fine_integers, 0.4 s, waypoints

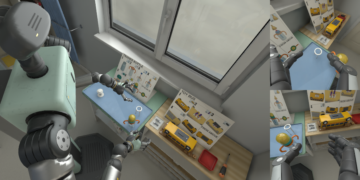R 452 -129 210, 68 40 -62, 51 -86 -1, 76, tips 0 -48 145, 23 46 146, 0 46 147, -23 46 147. L 454 186 240, 74 -25 -63, -33 -94 0, 69, tips 0 44 145, 23 -103 129, 0 -42 146, -23 -102 129. Base. Camera 267 -426 1139, 20 58 -79, 97 -24 7
45198,-12901,21046,-25378,-6846,-12315,7593,0,-4764,14505,2303,4560,14645,0,4599,14670,-2303,4552,14650,45370,18567,24038,26766,-4560,12792,6856,0,4420,14481,2303,-10260,12924,0,-4207,14619,-2303,-10232,12931,0,0,0

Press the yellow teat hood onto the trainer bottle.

45178,-12867,21038,-25385,-6849,-12315,7692,0,-4791,14483,2303,4563,14642,0,4627,14671,-2303,4579,14651,46184,21753,21814,26771,-4066,13067,6985,0,4522,14481,2303,-10255,12937,0,-4255,14612,-2303,-10172,12956,2,2,-6
